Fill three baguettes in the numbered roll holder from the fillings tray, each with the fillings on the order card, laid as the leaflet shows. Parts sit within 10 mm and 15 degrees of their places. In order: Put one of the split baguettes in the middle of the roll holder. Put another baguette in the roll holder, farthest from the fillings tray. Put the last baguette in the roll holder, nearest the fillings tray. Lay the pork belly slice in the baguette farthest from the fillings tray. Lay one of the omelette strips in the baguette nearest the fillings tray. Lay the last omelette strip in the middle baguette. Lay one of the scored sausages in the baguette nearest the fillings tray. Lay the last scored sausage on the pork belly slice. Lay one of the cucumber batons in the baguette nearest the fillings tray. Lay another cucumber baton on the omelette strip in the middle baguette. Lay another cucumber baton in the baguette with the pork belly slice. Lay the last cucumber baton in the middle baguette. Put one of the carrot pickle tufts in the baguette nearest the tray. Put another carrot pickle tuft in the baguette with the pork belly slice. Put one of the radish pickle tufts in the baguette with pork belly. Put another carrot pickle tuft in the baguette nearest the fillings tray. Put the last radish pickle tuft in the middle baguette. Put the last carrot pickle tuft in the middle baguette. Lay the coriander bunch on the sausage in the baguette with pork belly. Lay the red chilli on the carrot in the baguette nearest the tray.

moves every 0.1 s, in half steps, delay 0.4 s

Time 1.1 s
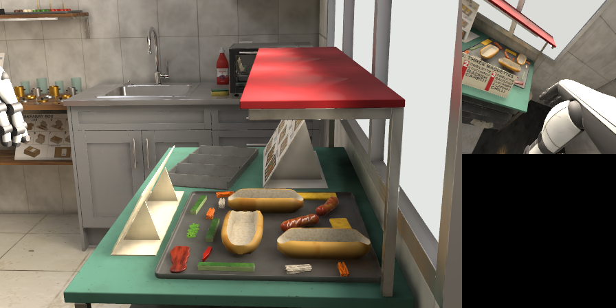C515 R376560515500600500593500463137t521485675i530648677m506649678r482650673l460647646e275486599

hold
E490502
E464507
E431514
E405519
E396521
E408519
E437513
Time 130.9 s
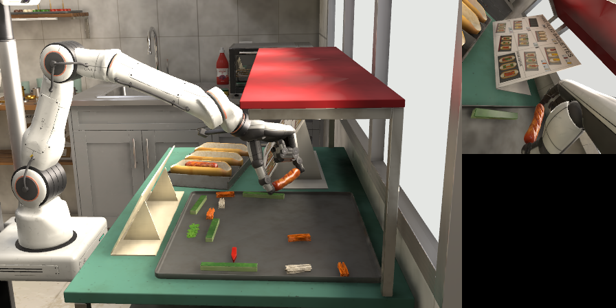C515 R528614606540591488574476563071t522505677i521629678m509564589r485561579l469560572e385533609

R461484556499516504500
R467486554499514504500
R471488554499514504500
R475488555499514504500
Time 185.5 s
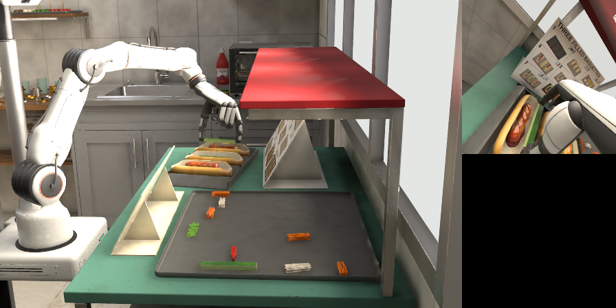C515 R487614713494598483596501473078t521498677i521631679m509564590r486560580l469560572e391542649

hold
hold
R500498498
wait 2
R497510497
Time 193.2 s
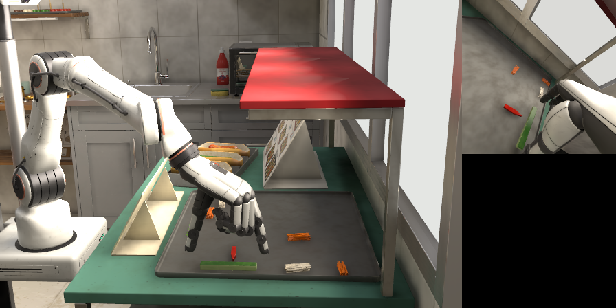C515 R494621508499600491599500488092t521490677i521643678m509562605r486557594l470555585e390539585

R496520501
R496530501
R498530500500500498500
R498526500
R498516502
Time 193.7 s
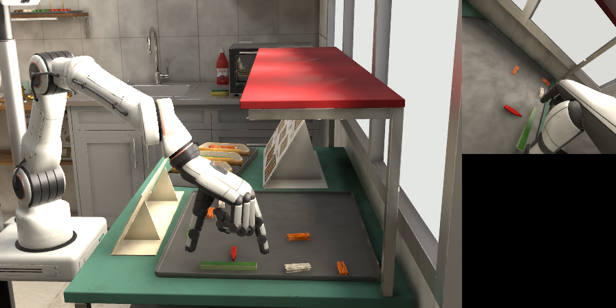C515 R494621508499600491599500488092t521490677i521643678m509562605r486557594l470555585e390539585

R498508502
hold
hold
Rt500502500i500496500
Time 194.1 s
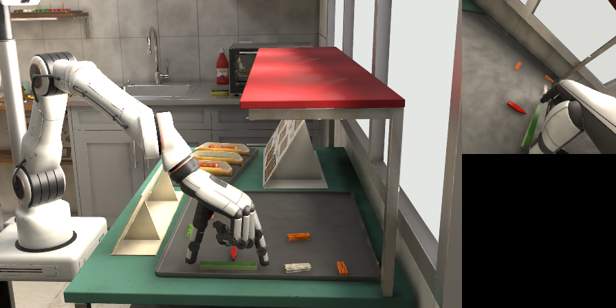C515 R494628508499600491599500488092t521490677i521643678m509562605r486557594l470555585e390540584

Rt500507500i500491500
Rt500511500i500488500
Rt500510500i500488500
Rt500499500i500499500
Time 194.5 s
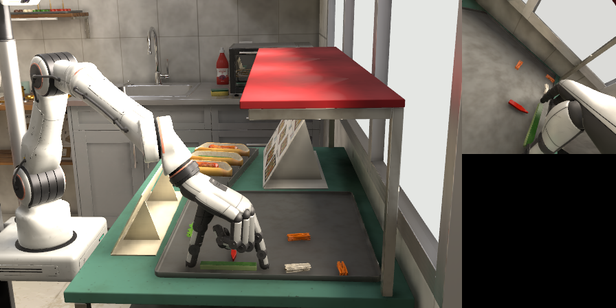C515 R494629508499600491599500488090t521490677i521641678m509562605r486557594l470555585e391540584

Rt500502501i500497501m500500499r500500499l500500499
Rt500507501i500494501m500499495r500500496l501500496
Rl501501496
Rt500507501i500493501m500500495r500500496l502501496
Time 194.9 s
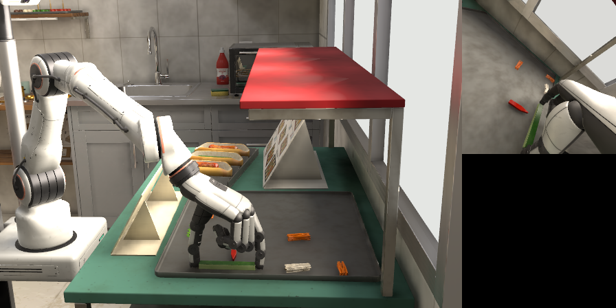C515 R494629508499600491599500488079t521497677i521632678m509562605r486557594l470555585e391540584

Rt500507501i500492501m500500495r500500496l501501496
Rr500500496
Rm500500496r500501496l500500497
Rm500500496r500501496l500501497
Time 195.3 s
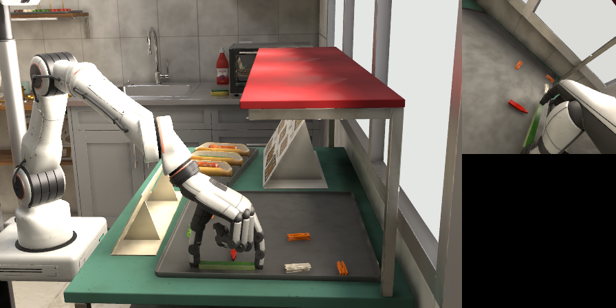C515 R494629508499600491599500488077t521498677i521632678m509561601r486557590l470556581e391540584

R498496502
R497486505t500507501m500501496r499501496l500501497
R497476513
R496470530m500501497r499502497l500501498
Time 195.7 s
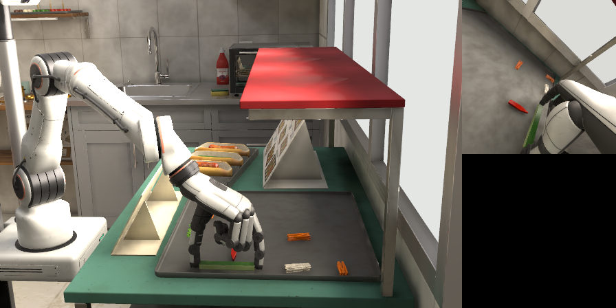C515 R494629508499600491599500488077t521498677i521631678m509561595r486557585l470557577e391540584

R496474546m500502498
R495476569
R492478586500502500500r500502499l500501499
R491480596
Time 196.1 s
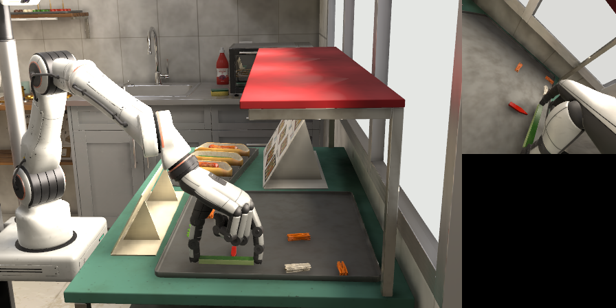C515 R493625511500600491599499488077t521498677i521631678m509562590r486558581l469558573e389538587

R492484602500502502500
R492486604
R490484605502502502500
R490484605
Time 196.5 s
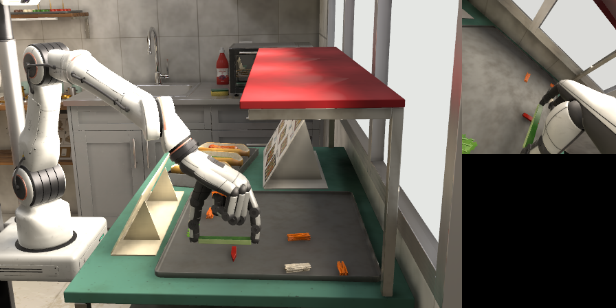C515 R492621529500600491599499487078t521498677i521631678m509564589r486561579l469560572e381533598

R492486602502502500500
R490486605
R490486605502502502500
R492486604502502502500
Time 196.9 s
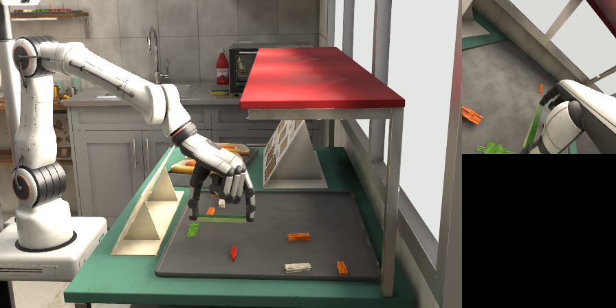C515 R491618549499600491599499485078t521498677i521631678m509564589r486561579l469560572e373530606

R492486604500502502500
R490488605502502502500
R490488605502502502500
R492488604502502500500
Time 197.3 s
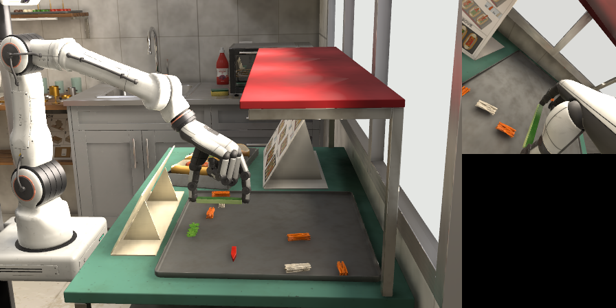C515 R489615575499600491599499483078t521498677i521631678m509564589r486561579l469560572e360529614

R492486604502502500500
R490488605502502502500
R490490605502502502500
R490490605502502502500
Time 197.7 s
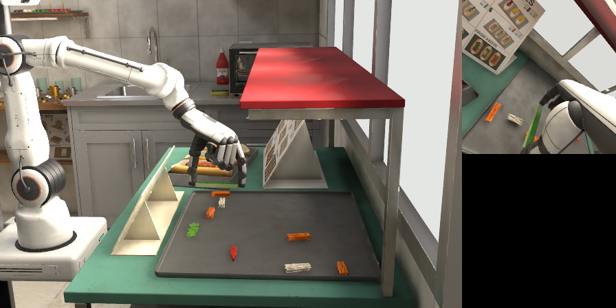C515 R487613598499600490598499481078t521498677i521631678m509564589r486561579l469560572e353530614

R490492605502502502500
R492494604502502502500
R492494602502502502500
R492498604502502502500
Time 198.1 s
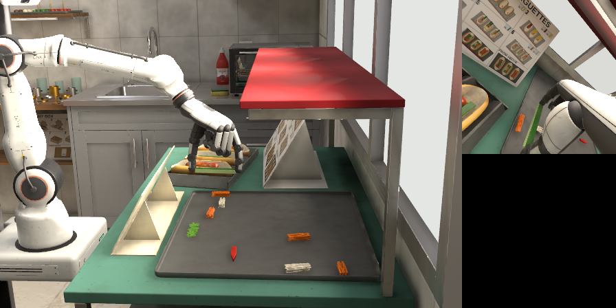C515 R485611618499600490598499480078t521498677i521631678m509564589r486561579l469560572e351530613

R492500604502502502500
R492504602502502502500
R490506603504502501500
R490510605502502502500
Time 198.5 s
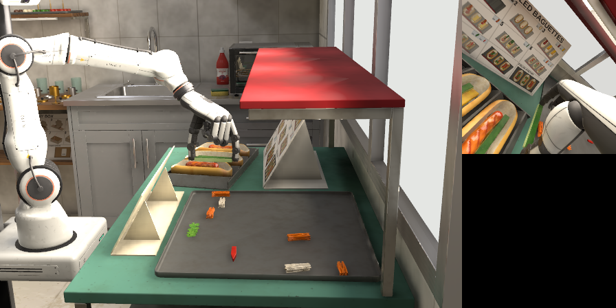C515 R483609645499600490597499477078t521498677i521631678m509564589r486561579l469560572e357529612

R491512598502502502500
R492514586502502502500
R495512571502502502500
R497508550
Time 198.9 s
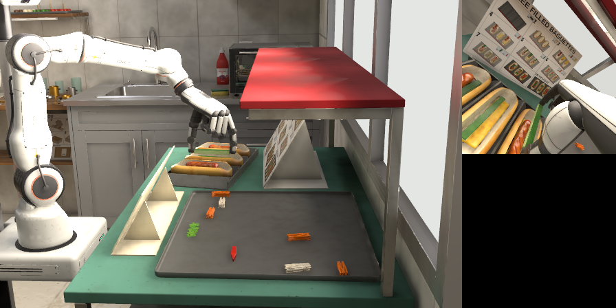C515 R481611668498600491597499475078t521498677i521631678m509564589r486561579l469560572e366529617

R496504530
R497500513
hold
R500498498
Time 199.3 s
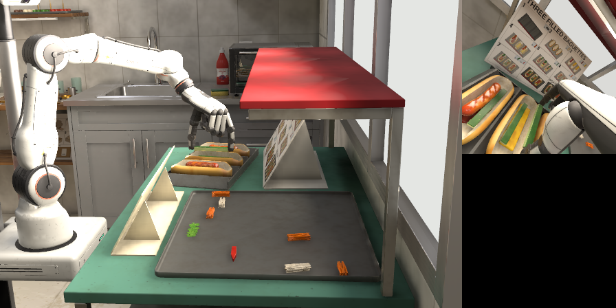C515 R480613684498600490596500473078t521498677i521631678m509564589r486561579l469560572e374531625

hold
Rt499507501
hold
R499498496
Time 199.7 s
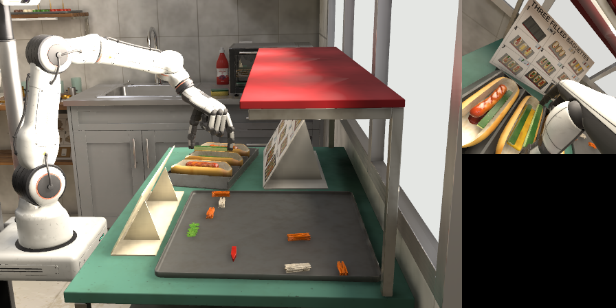C515 R480614686497600491596500473078t521498677i521631678m509564589r486561579l469560572e374531626

R499498494
hold
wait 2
R500512498
R500524500500502500500
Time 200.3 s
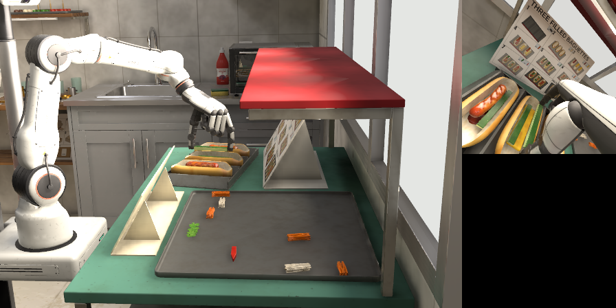C515 R480614686497600491596500473078t520498677i521631678m509564589r486561579l469560572e374531626

R498528500
R498522498t500505500i500495500
R498512498t500502500i500498500
Rt500499500i500501500
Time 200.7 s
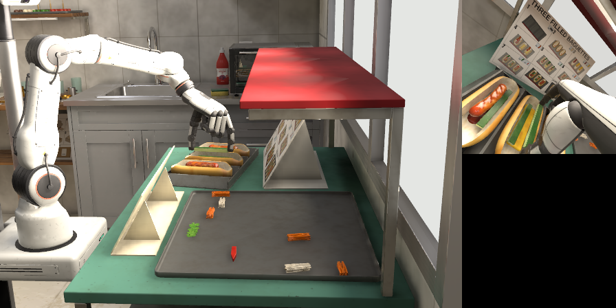C515 R480616686497600491596500473078t520498677i521631678m509564589r486561579l469560572e375531626

Ri500501500
Rt500498500i500502500
Rt500498500i500502500
Rt500497500i500503500
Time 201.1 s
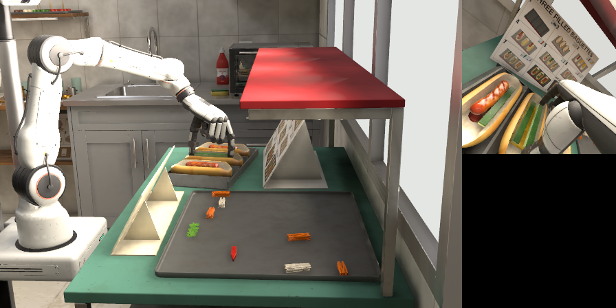C515 R480620686497600491596500473080t520497677i521632678m509564589r486561579l469560572e375531627

Ri500505500m500499504r500499502l500499502
Rt501499500i500505500m500498509r501495505l502496504
Rm500497511r500497508l501498506
Rt501500500m500499510r500499505l501497505
Rm500500507r500500503l501499507
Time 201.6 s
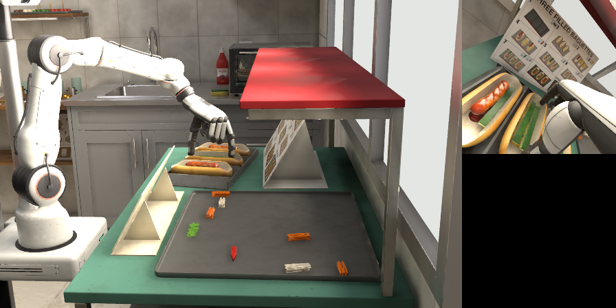C515 R480620686497600491596500473085t520494677i521635678m509564589r486561579l468560572e375531627

Rt500499500r500500503
Rm500500502l500501504
Rr500500503l500500502
R499496496i500501500r500500503l500500502
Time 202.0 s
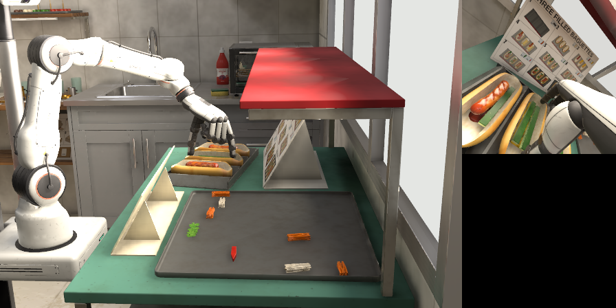C515 R480620686497600491596500473086t521493677i521640678m509561602r486557587l469556579e375531627

R497486497r500500503
R492474492502500498500t500502500i500497500r500500503
R472472477502500491500t500504500i500495500
R450478460500500484500i500495500
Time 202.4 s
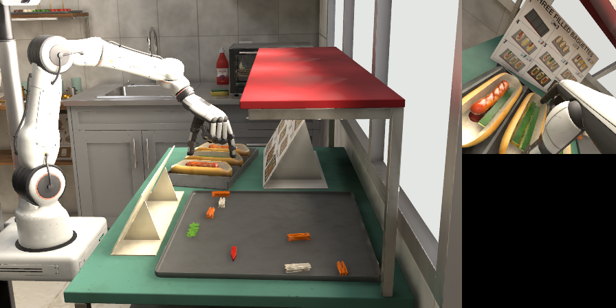C515 R480620686497600491596500473087t521492677i521640678m509561605r486557590l469556584e375531627

R431484448501498477500t500504500i500496500
R425488441501498477500t500504500
R429496440502498479500t500505501i500495501r500500499l501500499
R439506448500498482500t500500499i501500500r499500500l501500500
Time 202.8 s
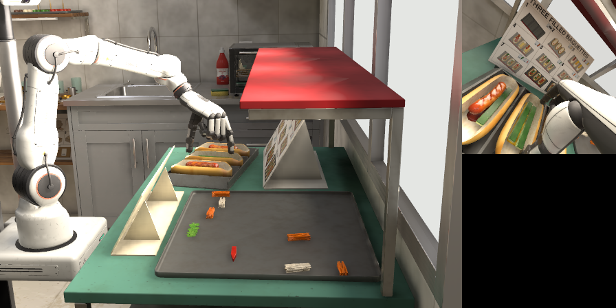C515 R476615683502600492596496473082t521495677i521636678m509561605r486557594l470556585e367530619

R460526460500500490500t500503500i500496500l500500499
R486538472t500509501i500491501m500500496r500501496l500501497
R506532482t500499500i500502500m500500501r500500501l500500501
R516514488r500500501l501500501
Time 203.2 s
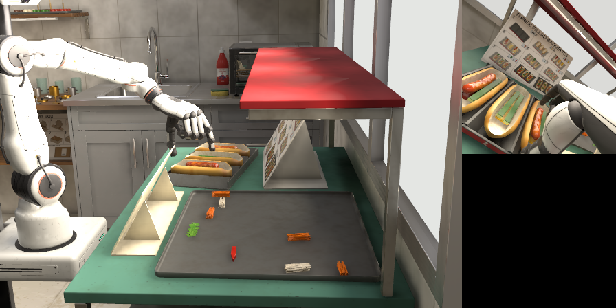C515 R463613672518598494595481474076t521500677i521632678m509561605r486557594l470556585e353530604

R519504492i500507499
R519502492
R519500494
R517498494t500502500
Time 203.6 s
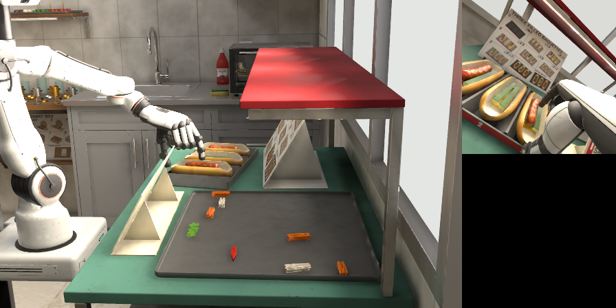C515 R459620665523597494594476474067t521505678i521626679m509561603r486557591l470556583e348532599

hold
hold
R500500498t500502500
hold
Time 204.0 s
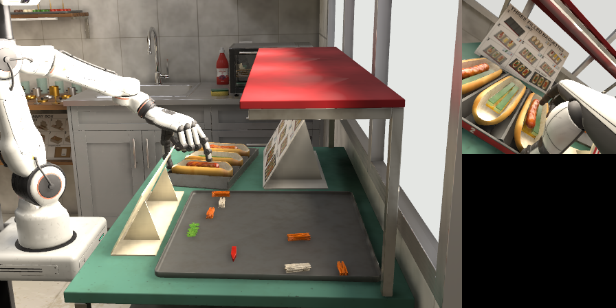C515 R464620664522597494594477474078t521498677i521633678m509561606r486557594l470556585e350531602

hold
R496496499t500502501
R492490500i500498500
R496480499500500502500t500501500i500493500
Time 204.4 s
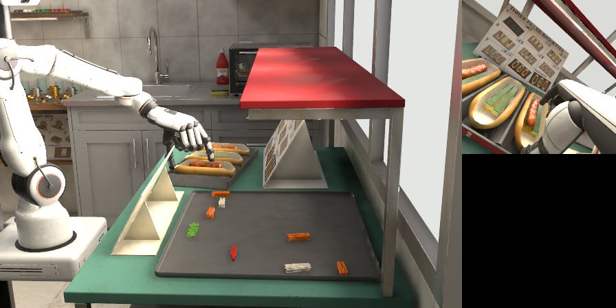C515 R464620664522597494594477474077t521499676i521633678m509561606r486557594l470556585e349531602

R503472495501500506500t500498500i500489500
R509470486500498510500i500489500
R517472476500496510500t500498500i500489500
R531476462502494510500t500499500i500489500
R544482447502492510500t500502500i500499500
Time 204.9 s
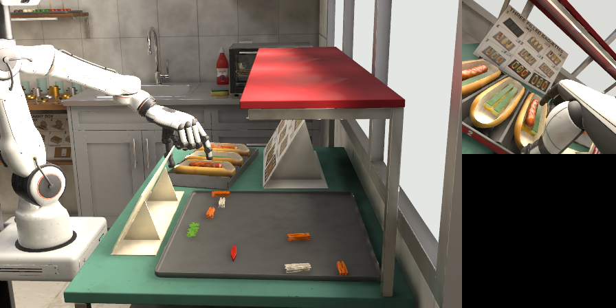C515 R463617664521598494594478474073t521501677i521628678m509561606r486557594l470556585e348531601

R553492435502490510500t501514501i501491499m500500497r500500498l500500498
R557502426500490510500t500503500i500496500m500501500r500500501l500499500
R556512420502488510500t500505499r500500501l500500501
R553520416502486508500t500506499r500500501
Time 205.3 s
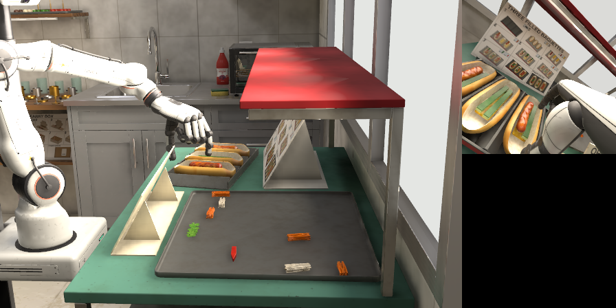C515 R468612658513599496596486477068t521498677i521614678m509561606r486557594l470556585e346531603

R546526410501486506500t500510500
R535528410501486504500t500512500
R523524419502488502500t500505500i500498500
R515520431502490500500t500511499i501487498m500499497r500500498l501500498
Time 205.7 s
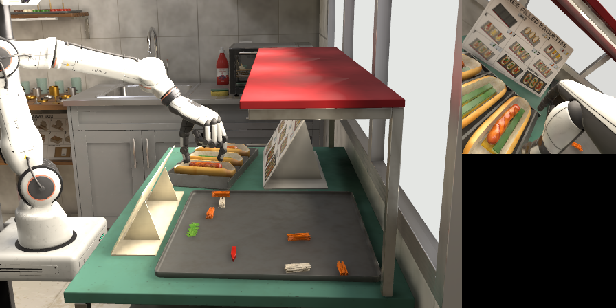C515 R480614642504600498599496487059t521506677i521610678m509562605r486557594l470555585e349530610

R509514449500492500500t500501500i500500499m500499500r500501500l501500500
R503510467t500504500i500503500r500500501
R500504484i499507501r500500501l500500501
R499502494500500500500
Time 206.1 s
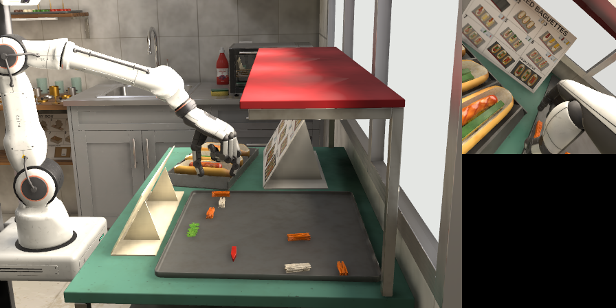C515 R487619624500600501600500497047t522518677i521609678m509562606r486557594l470556585e354529613

hold
hold
hold
hold
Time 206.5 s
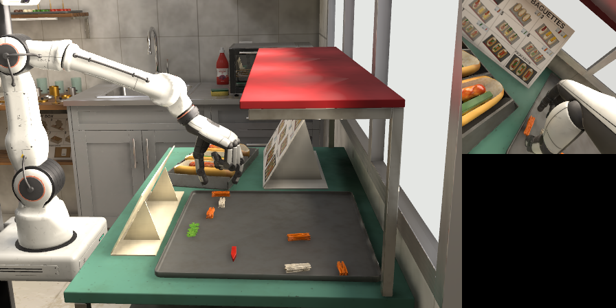C515 R488621618500600501600500500042t522522677i521609678m509561605r486557594l470556585e356529614

hold
R498500500
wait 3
R500510500
R498522500
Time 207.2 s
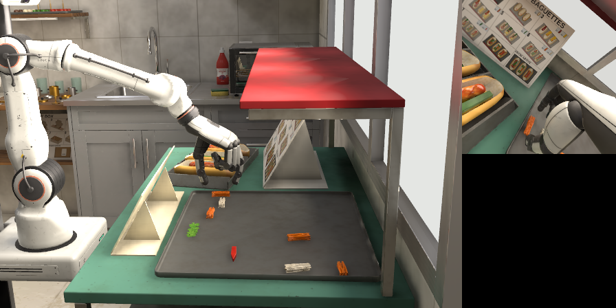C515 R488621618500600501600500500042t522523677i521609678m509561605r486557594l470556585e356529614

R498530500498500500500
R500528500
R500524500500500498500
R498518498
R498510498
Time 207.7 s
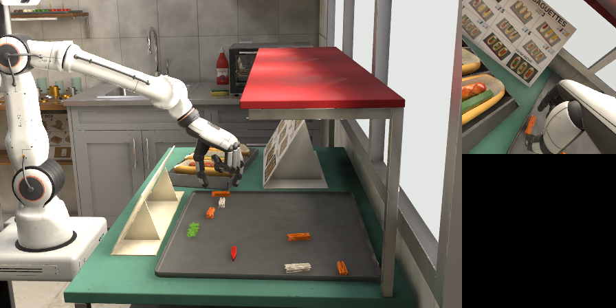C515 R488624618500600501600500500042t522523677i521609678m509561605r486557594l470556585e356529614

hold
Rt500501500
Rt500504500i500497500
Rt500510500i500491500
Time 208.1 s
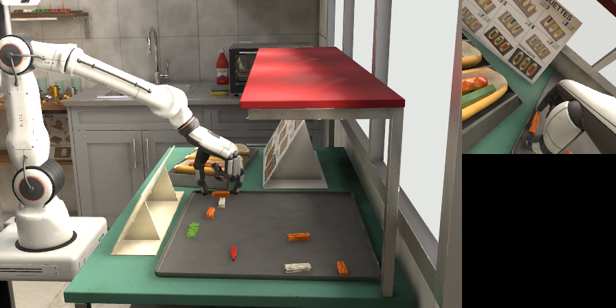C515 R488629618500600500600500500042t522523677i521609678m509561605r486557594l470556585e358529614

Rt500513500i500488500
Rt500512500i500488500
Rt500501500i500498500
Rt500503499i501495499m500501498r500500498l500500498
Rt500505498i501493498m500499495r500500496l501500496
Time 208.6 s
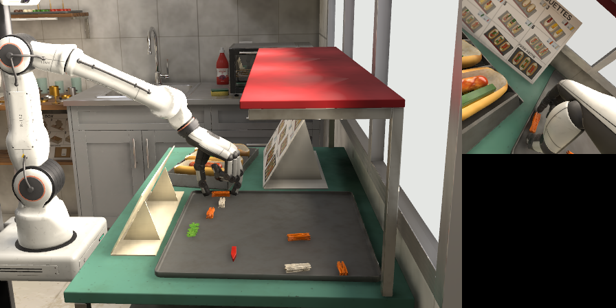C515 R488629618500600500600500500030t521530677i521603678m509561605r486557594l470556585e358529614

Rm500500495r500500496l501501496
Rt501508499i501491499m500500495r500500496l501501496
Ri501492499m500500495r500500496l501501496
hold
R498500500t500508499m500500496r500501496l500501497
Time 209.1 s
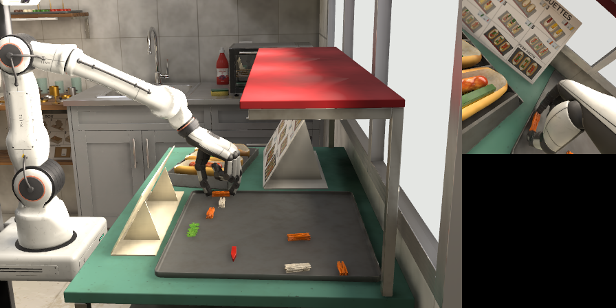C515 R488629618501600500600499500028t521531676i522600678m509561602r486557591l470556582e358529614

R498488502m500500496r500501496l500501497
R497474507500502502500
R494462518500504500500m500501496r499501496l500501497
R489460535498508500500
